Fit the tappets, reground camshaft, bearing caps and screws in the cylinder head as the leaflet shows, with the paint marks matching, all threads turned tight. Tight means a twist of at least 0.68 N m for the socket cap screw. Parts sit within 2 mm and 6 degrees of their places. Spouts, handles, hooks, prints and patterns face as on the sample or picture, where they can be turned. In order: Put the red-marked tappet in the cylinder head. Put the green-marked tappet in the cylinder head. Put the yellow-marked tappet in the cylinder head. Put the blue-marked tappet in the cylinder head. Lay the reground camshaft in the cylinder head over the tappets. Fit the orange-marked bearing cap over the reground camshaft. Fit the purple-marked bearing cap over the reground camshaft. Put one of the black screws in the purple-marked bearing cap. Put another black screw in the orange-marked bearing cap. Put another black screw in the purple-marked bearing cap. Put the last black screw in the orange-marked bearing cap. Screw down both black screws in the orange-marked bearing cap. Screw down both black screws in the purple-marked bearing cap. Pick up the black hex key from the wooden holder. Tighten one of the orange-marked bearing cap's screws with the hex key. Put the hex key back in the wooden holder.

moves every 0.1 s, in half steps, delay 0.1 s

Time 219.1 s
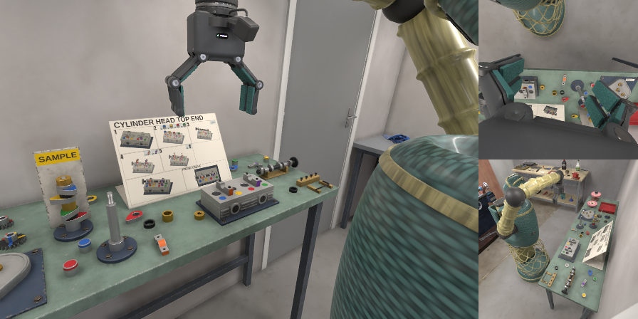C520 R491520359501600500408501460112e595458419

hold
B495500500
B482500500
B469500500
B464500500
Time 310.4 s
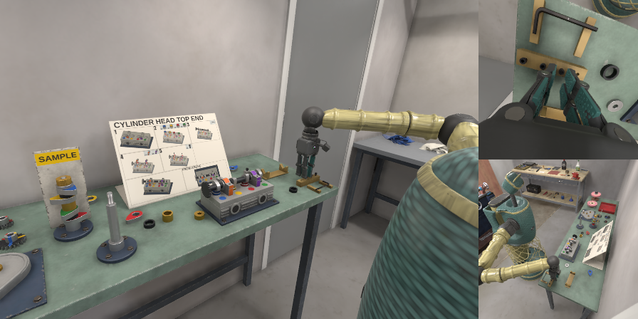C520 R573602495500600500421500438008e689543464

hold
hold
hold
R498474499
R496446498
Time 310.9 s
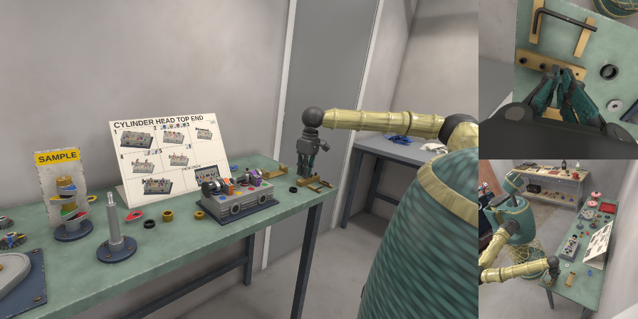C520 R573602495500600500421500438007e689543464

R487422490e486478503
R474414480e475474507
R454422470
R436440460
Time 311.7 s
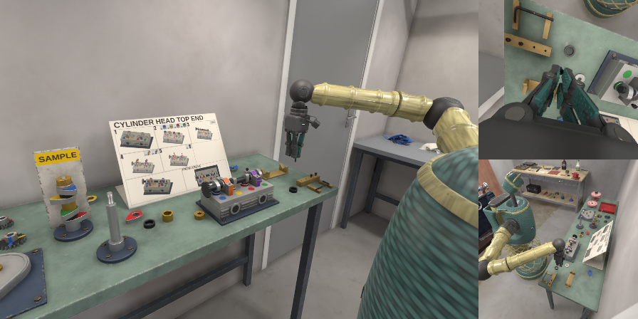C520 R552577482500600500421500438007e668528469

R414492447e420474514
R414490447e418480514
R414490447
R412492446
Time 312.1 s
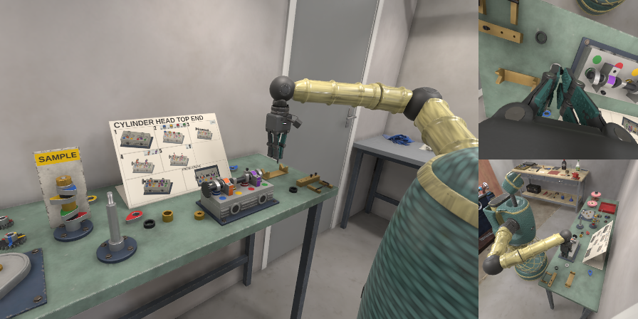C520 R532575470501600500421501439007e650522472

R412492446
R412490446
R414490447
R415492445
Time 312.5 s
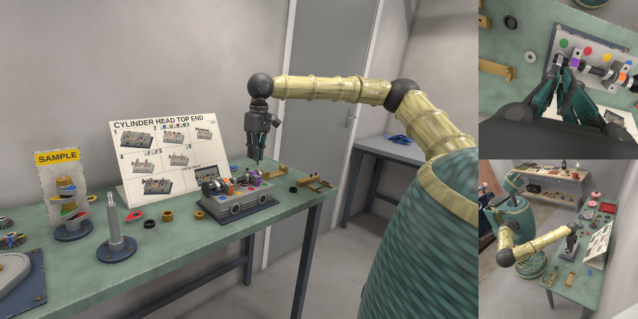C520 R513573459501600500421501438007e629516472

R415492445
R416496448
R424504453e420498488
R436514460
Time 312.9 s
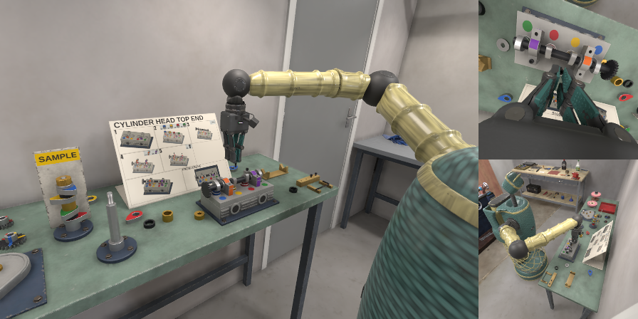C520 R494572447501600500421501439007e610513469

R459524474
R479528487
R493522495
R498512499
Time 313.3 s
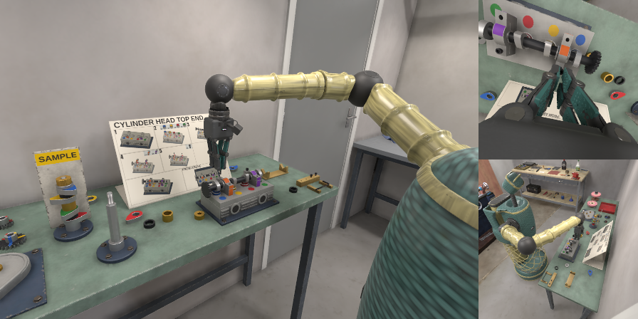C520 R486577443500600500421501439007e603514468

R500506500
hold
hold
hold
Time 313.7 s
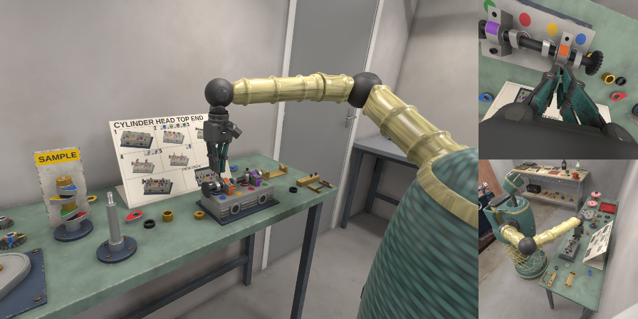C520 R486579443500600500421500438007e603515469

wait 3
R500500500
R500500504
R501502507
R501506503
R500510500
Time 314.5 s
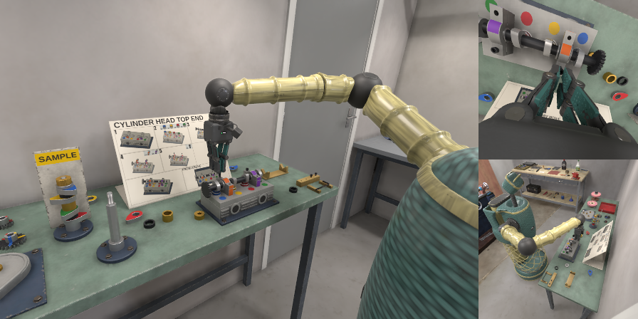C520 R486579444500600500421500439007e604515469

R498510499
R500508500
R500508500
R500508500
